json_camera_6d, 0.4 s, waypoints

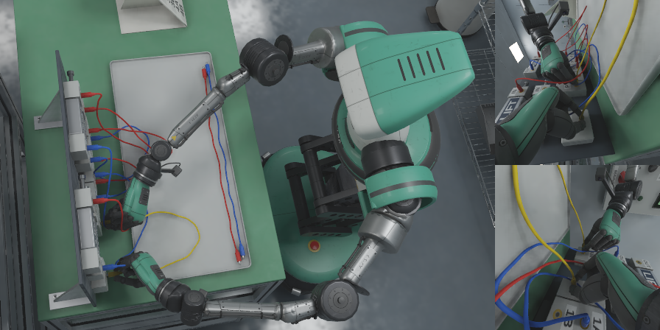R -338 139 1539, -86 41 31, 28 88 -38, 1, tips 16 35 124, 16 57 126, 6 45 65, -10 42 57, -22 41 52. L -308 258 1497, -90 21 39, 17 98 -14, 0, tips 16 -35 124, 18 -57 126, 7 -44 66, -10 -43 57, -22 -42 52. Base. Camera 1592, 13 -36 -93
{"right": {"position": [-0.338, 0.139, 1.539], "rotation": [0.427, 0.240, 0.872, 0.282, 0.881, -0.381], "gripper": 0.001, "thumb": [0.016, 0.035, 0.124], "index": [0.016, 0.057, 0.126], "middle": [0.006, 0.045, 0.065], "ring": [-0.010, 0.042, 0.057], "little": [-0.022, 0.041, 0.052]}, "left": {"position": [-0.308, 0.258, 1.497], "rotation": [0.405, 0.059, 0.912, 0.165, 0.977, -0.137], "gripper": 0.000, "thumb": [0.016, -0.035, 0.124], "index": [0.018, -0.057, 0.126], "middle": [0.007, -0.044, 0.066], "ring": [-0.010, -0.043, 0.057], "little": [-0.022, -0.042, 0.052]}, "base": [0.000, 0.000, 0.000]}

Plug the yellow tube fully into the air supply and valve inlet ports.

{"right": {"position": [-0.326, 0.139, 1.546], "rotation": [0.416, 0.286, 0.863, 0.207, 0.895, -0.396], "gripper": 0.009, "thumb": [0.015, 0.030, 0.124], "index": [0.015, 0.064, 0.125], "middle": [0.006, 0.043, 0.074], "ring": [-0.010, 0.040, 0.065], "little": [-0.021, 0.039, 0.058]}, "left": {"position": [-0.300, 0.259, 1.503], "rotation": [0.371, 0.071, 0.926, 0.159, 0.978, -0.139], "gripper": 0.009, "thumb": [0.015, -0.030, 0.124], "index": [0.016, -0.064, 0.126], "middle": [0.006, -0.043, 0.074], "ring": [-0.010, -0.041, 0.064], "little": [-0.021, -0.039, 0.060]}, "base": [0.000, 0.000, 0.000]}
